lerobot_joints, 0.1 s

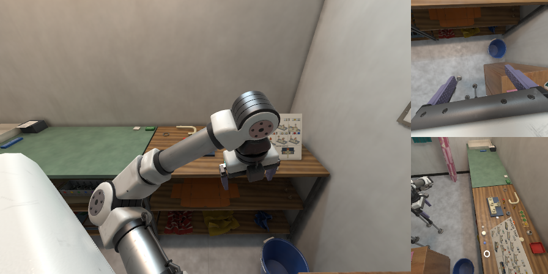R joints -84 88 45 132 74 115 86, 548 136 1145, 28 3 -96, 68 -71 18, 110. Torso joints 654. Base. Head 36 32. Camera 242 53 1468, 68 50 -53, 59 -81 0
{"j1.pos": -84.0, "j2.pos": 87.7, "j3.pos": 44.9, "j4.pos": 132.1, "j5.pos": 73.8, "j6.pos": 115.0, "j7.pos": 86.3, "grip.pos": 100, "t1.pos": 654.2, "forward.pos": 0.0, "left.pos": 0.0, "turn_left.pos": 0.0, "pan.pos": 36.2, "tilt.pos": 32.0}

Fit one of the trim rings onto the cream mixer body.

{"j1.pos": -92.5, "j2.pos": 92.9, "j3.pos": 49.9, "j4.pos": 135.9, "j5.pos": 78.0, "j6.pos": 112.4, "j7.pos": 96.1, "grip.pos": 100, "t1.pos": 651.1, "forward.pos": -0.1, "left.pos": 0.0, "turn_left.pos": 0.0, "pan.pos": 36.2, "tilt.pos": 32.0}
